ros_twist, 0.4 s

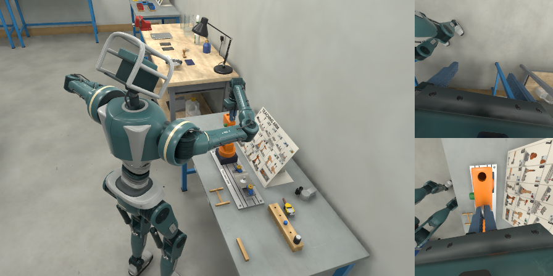R 549 -164 1090, -1 1 -100, 89 -45 -1, 7. L 300 343 931, 1 0 -100, 71 70 0, 110. Base. Camera -594 -762 1956, 65 43 -62, 58 -81 5

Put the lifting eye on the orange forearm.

right_twist: {linear: {x: 0.001, y: 0.000, z: 0.000}, angular: {x: 0.00, y: 0.00, z: -0.02}}
right_gripper: {position: 0.041}
left_twist: {linear: {x: 0.000, y: 0.000, z: 0.000}, angular: {x: 0.00, y: 0.00, z: 0.00}}
left_gripper: {position: 0.110}
cmd_vel: {linear: {x: 0.000, y: 0.000}, angular: {z: 0.000}}
